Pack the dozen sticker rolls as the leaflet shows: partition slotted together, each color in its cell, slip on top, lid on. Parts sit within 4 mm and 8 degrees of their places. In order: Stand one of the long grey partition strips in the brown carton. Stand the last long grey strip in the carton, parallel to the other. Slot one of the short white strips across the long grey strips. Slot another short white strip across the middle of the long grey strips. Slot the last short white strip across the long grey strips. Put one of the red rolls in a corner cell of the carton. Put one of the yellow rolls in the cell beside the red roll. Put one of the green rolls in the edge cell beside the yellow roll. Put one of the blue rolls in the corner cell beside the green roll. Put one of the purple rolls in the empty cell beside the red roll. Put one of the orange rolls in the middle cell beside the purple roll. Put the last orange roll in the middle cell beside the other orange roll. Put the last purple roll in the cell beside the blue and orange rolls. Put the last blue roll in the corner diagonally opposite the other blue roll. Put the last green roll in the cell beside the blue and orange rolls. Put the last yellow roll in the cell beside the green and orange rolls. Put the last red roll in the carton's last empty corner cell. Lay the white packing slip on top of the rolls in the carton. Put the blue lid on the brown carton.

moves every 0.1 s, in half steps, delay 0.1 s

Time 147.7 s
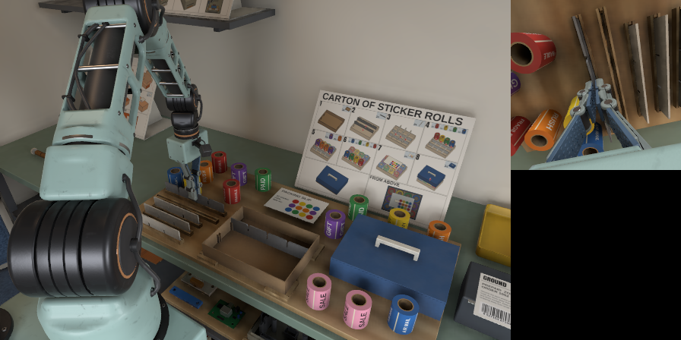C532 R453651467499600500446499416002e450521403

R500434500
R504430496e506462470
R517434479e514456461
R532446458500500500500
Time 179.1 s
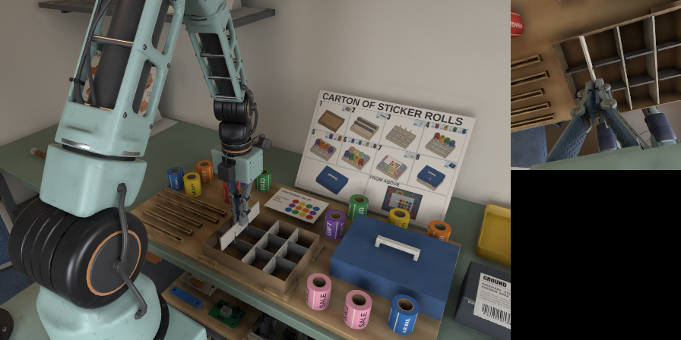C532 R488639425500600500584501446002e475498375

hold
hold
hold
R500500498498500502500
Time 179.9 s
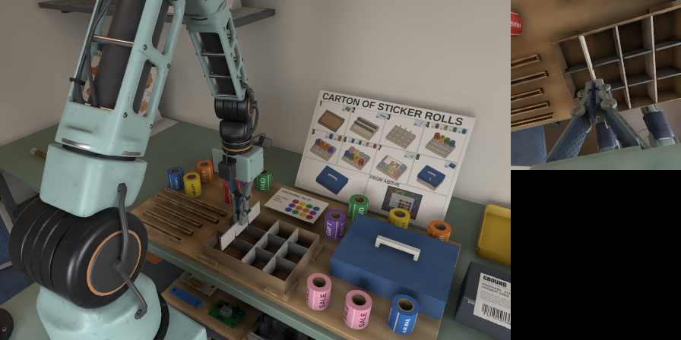C532 R488639425500600499584500447002e475498376

hold
R500504500
R500510500
R500520500
R500528500
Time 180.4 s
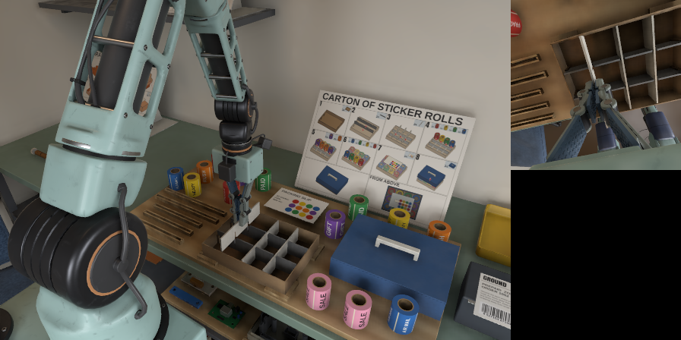C532 R488640425500600499585500447002e475499376

R500532500
R500532500
R500528500
R500518500
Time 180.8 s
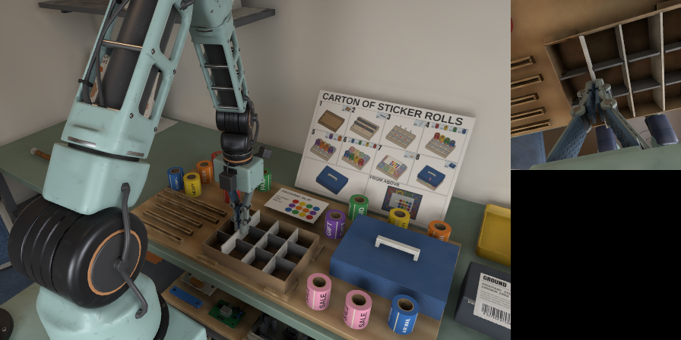C532 R488647425499600499584500446002e477502381

R500510498
hold
R500502500
hold
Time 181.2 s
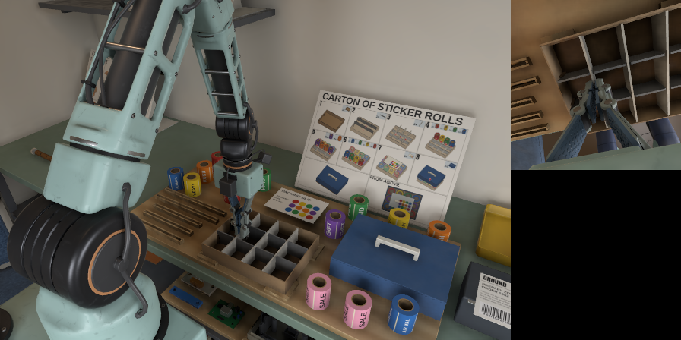C532 R488649425500600500584500447002e477504382

hold
hold
R500502500498500502510
hold
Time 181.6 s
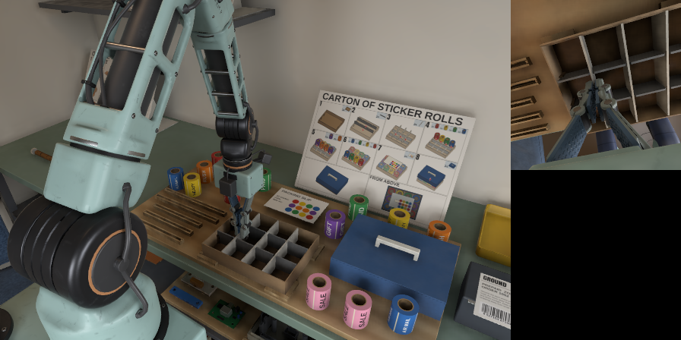C532 R488649425500600499584500446002e477504382

hold
R500500500500500500500
hold
hold
R500476500500498500500
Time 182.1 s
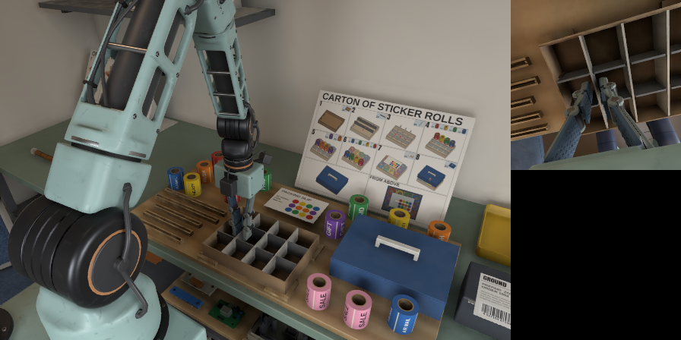C532 R488649425499600499584500446016e478504382

R500452500500494500510
R498438502500484500500
R499438512500472500518
R494450536500466500500
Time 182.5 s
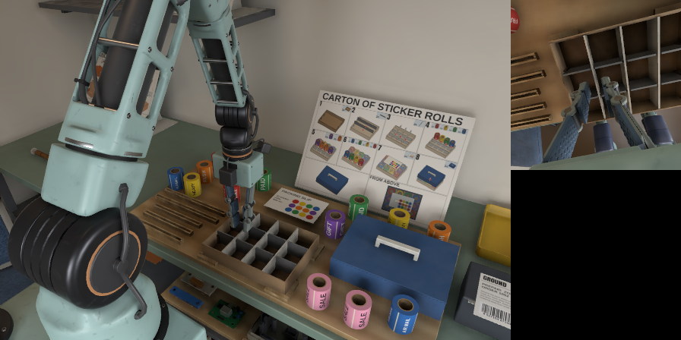C532 R488641425499600499588500452026e476499377

R489466561500464500513
R484484583500464500500
R483494597500466500512
R482500605500466500500
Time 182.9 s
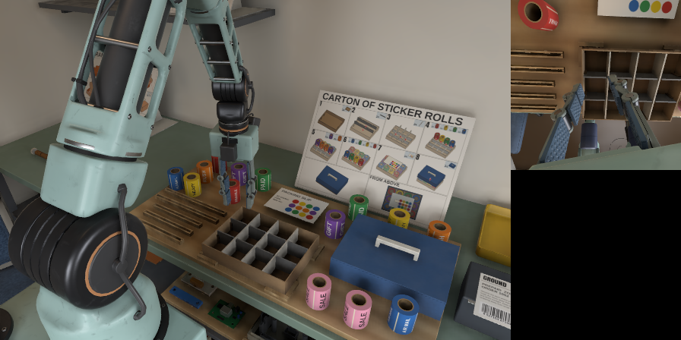C532 R485632437500600499597500477045e476499377

R480506605502468500511
R481512597502466500500
R485518589502464500500
R488524571502468500500
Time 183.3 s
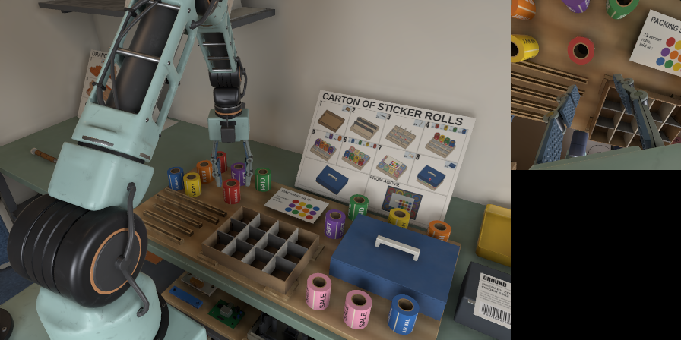C532 R481633459500600499600500503062e477511390

R491524549504476500500
R495514524504486500500
R498504506
hold
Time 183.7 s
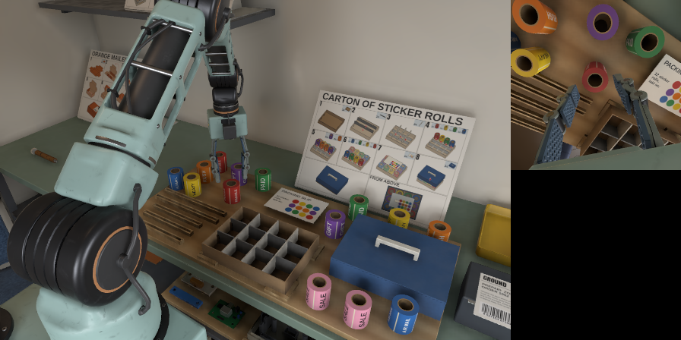C532 R479638471500600500598500521062e478520397

hold
R500514502
R500528502502500502500
R498534500
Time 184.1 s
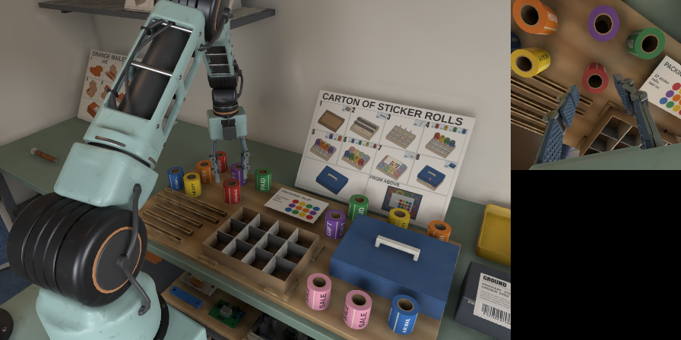C532 R479639471500600500598500521062e478520398

R500530498500500500494
R500522500
R500510502
R500504500
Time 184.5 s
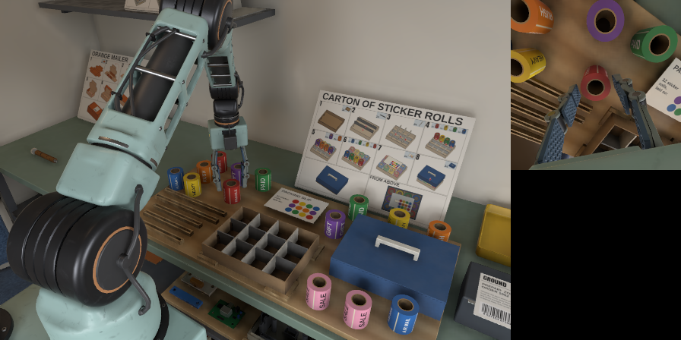C532 R479645471499600501598500521055e479523400

hold
R500500500500500500480
hold
hold
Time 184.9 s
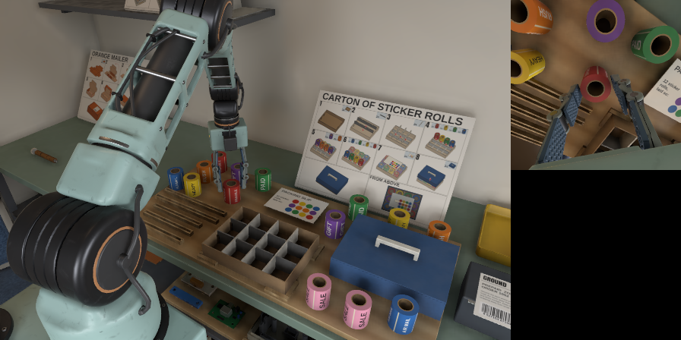C532 R479646471499600501598500521050e479524400

hold
hold
hold
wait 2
R500476500
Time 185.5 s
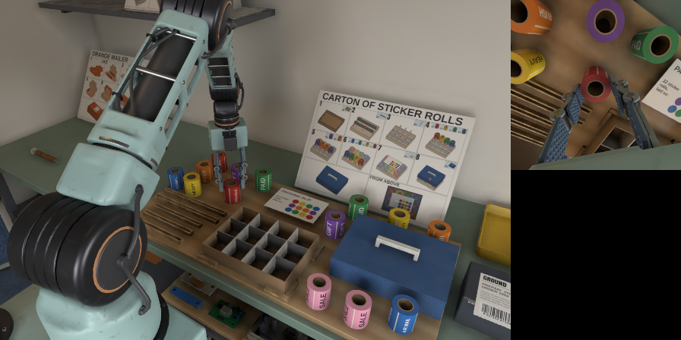C532 R479646471499600501598500521047e479524400

R500450496
R505426484
R512420465
R523442435
